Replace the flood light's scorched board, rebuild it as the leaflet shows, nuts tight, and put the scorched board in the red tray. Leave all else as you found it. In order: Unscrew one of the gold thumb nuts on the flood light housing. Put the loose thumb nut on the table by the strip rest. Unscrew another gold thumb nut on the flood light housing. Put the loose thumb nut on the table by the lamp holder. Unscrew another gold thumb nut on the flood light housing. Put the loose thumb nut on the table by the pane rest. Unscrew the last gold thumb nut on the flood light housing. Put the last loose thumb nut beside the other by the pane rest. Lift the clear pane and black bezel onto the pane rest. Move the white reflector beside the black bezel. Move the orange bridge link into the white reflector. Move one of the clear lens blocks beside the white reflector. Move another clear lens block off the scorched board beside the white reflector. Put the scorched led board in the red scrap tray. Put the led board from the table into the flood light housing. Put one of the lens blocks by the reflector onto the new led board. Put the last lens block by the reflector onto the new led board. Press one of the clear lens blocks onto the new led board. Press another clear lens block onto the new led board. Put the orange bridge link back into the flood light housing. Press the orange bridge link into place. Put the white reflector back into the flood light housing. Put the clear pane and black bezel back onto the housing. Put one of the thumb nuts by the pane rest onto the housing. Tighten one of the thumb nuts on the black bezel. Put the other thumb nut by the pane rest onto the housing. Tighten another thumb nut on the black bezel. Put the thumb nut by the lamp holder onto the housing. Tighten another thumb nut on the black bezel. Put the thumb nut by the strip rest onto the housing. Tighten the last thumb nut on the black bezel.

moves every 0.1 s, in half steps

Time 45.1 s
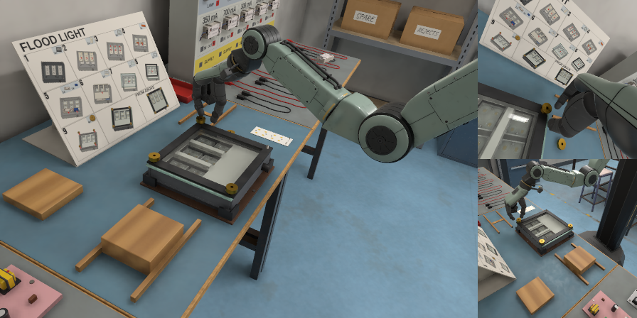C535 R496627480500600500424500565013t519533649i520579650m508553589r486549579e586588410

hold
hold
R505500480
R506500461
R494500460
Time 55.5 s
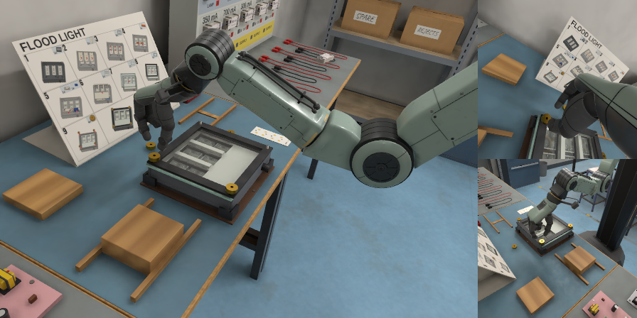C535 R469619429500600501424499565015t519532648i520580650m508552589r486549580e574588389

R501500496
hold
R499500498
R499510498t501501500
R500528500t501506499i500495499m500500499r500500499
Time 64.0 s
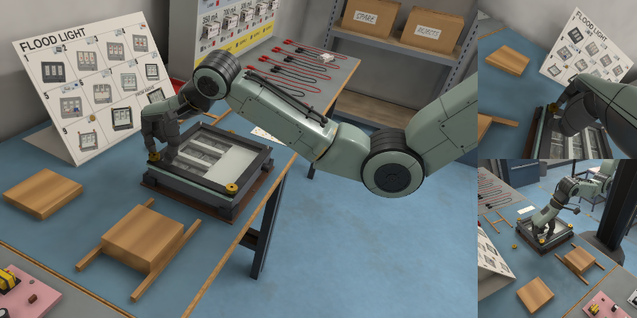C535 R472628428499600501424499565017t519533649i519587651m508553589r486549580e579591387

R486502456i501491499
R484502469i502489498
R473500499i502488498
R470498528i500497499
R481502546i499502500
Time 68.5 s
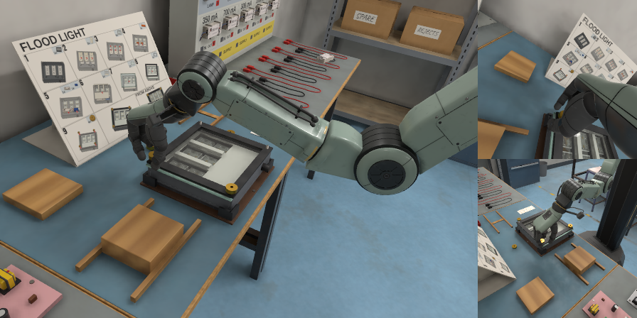C535 R466627424500600501424500564013t519533649i521576649m508553589r486549580e574588387

R493502545
R513500534
R521498532
R517500541t494504499
R515500535t493508498
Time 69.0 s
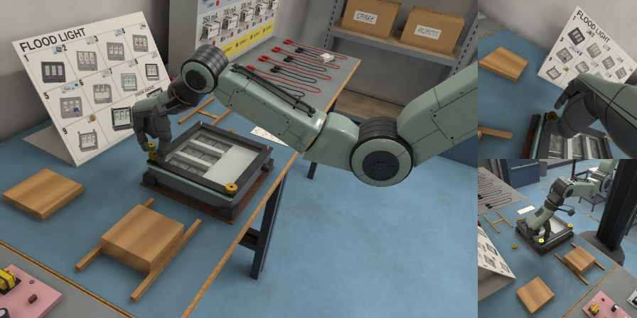C535 R468628433500600500423500564022t522524650i521579650m508553589r486549580e574587391

R525500510t495511498
R532500479t499507499
R524498458t502500500
R507498455
R486502464t502498500
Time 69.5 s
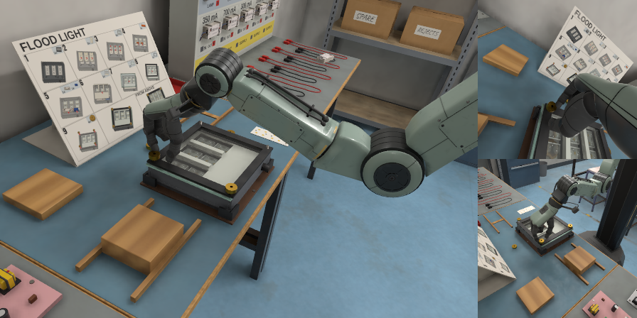C535 R474627429500600501424499565015t519534648i520583650m508553589r486549580e580591388

R478504464
R484502457i501492499
R486502464i501489499
R475500492i501488499
R469498523i501495499
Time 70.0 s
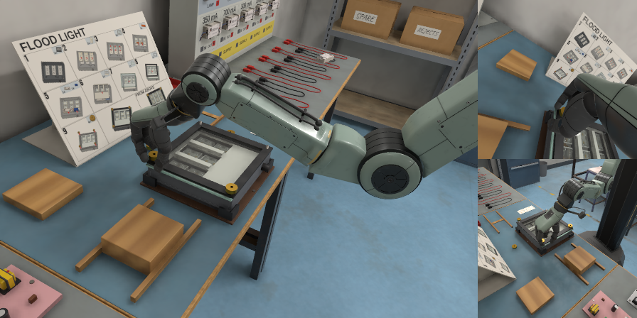C535 R469628421500600501424500564014t519533648i520579650m508553589r486549580e576589386

R476500543i500501500
R493502545i499503500
R514498536
R521498532
R517500541t494504499i500501500
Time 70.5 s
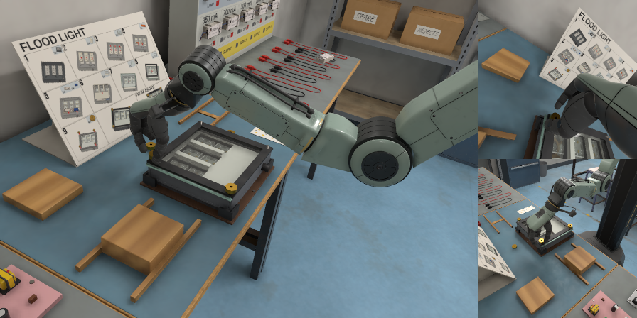C535 R467628431500600500423500564020t524527649i520579650m508553589r486549580e574587390

R515500535t493507499
R525500510t496511499
R530502488
R517500487t502500500
R504498493t502498500
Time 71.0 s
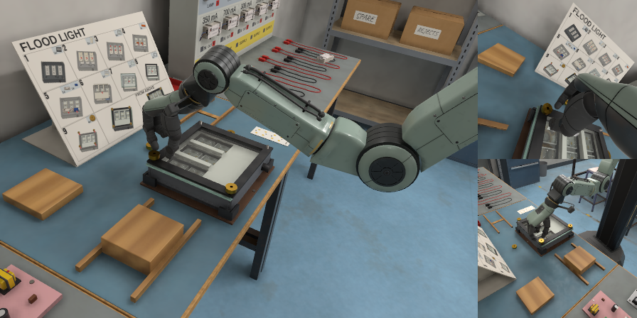C535 R473628434500600500424499564012t518535648i521579650m508553589r486549580e578590390

hold
hold
Rt500499500
hold
hold
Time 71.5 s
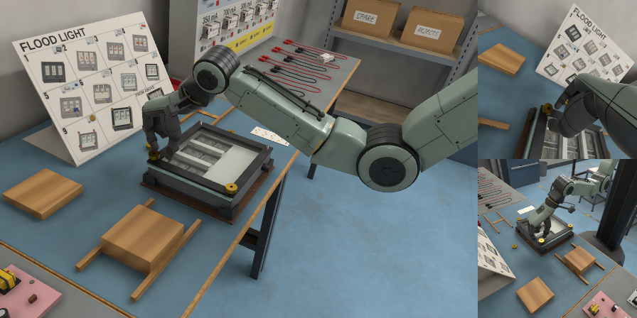C535 R473627433500600500424500564014t519533648i521579650m508553589r486549580e578590390

R501500502
hold
hold
hold
R506500484
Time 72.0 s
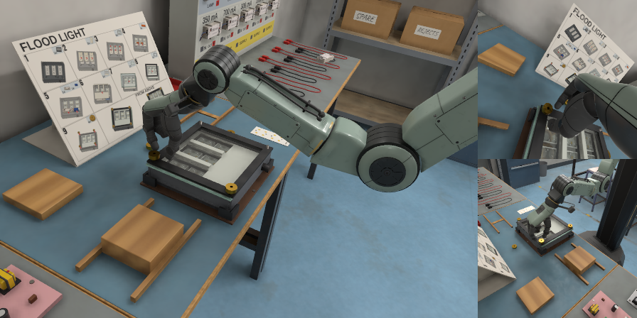C535 R473627433500600500424500564014t519533648i521579650m508553589r486549580e578590390

R508500467
R495500464
R481500468
R481502459
R487502460i501492499
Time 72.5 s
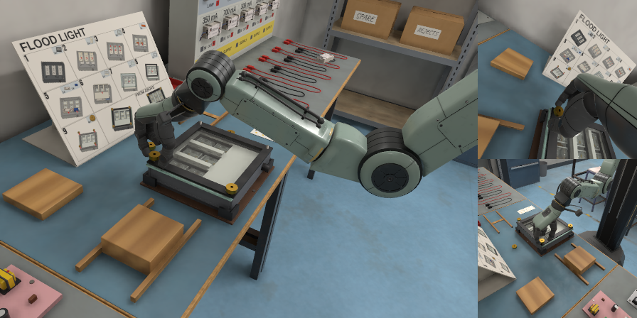C535 R470627424500600500424500564018t519533648i520586651m508553589r486549580e578591387

R481500482i501490499
R474498511i500492499
R491500536i500499500
R513502542i500502500
R517502526
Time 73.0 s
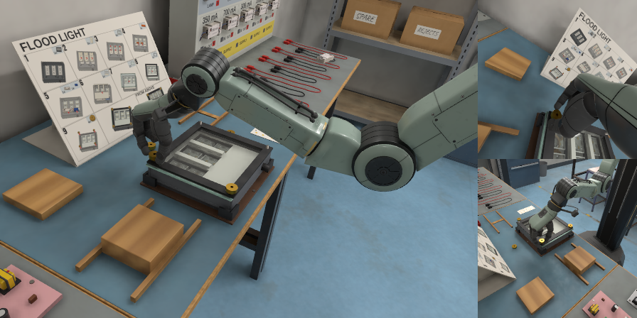C535 R469628429500600500424500564014t519532648i521578650m508553589r486549580e575589388

hold
R502498499
hold
Rt501501500i500499500
Rt500504500i500496500
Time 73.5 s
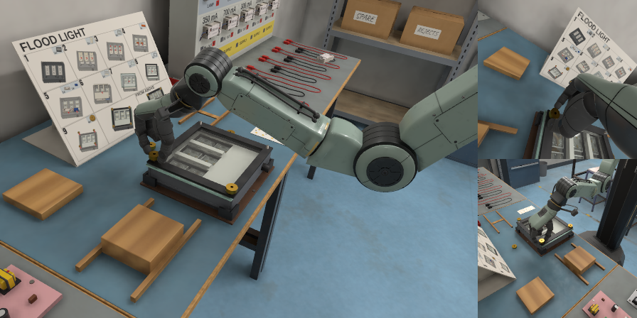C535 R469628429500600500423500564013t519533648i521578650m508553589r486549580e576589389

hold
Rt500504500i500496500
Rt500502499i500498499
Rt501508498i501492498m500499497r500500497
R499500498t501514496i502487496m500500496r500500496
Ri502486496
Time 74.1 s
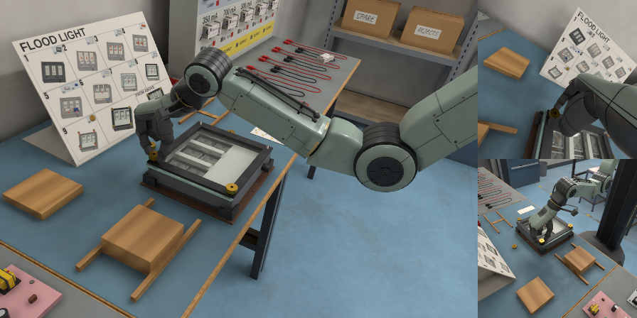C535 R469628429500600500424500564009t519536648i521575650m508553587r486549577e576589389

R500500500t501515496m500500496r500500497
Rt502514496i502486496m500500496r500500497
Rm500500496r500500497
Rm500500496r500501497
Rm500500496r500501497
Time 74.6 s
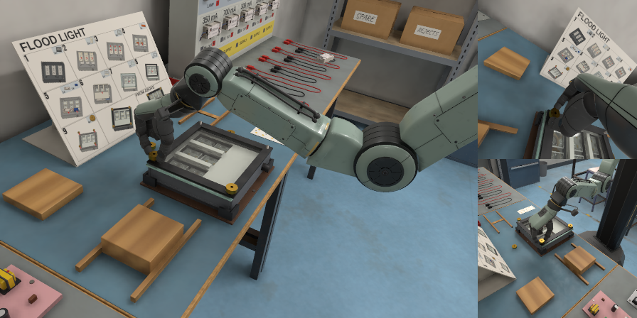C535 R469628429500600500424500564009t519536648i521575650m508553581r486549573e576589389

hold
R500496500m500500497r500501497
R500492500
R500486500
R500484500m500501499r500501498
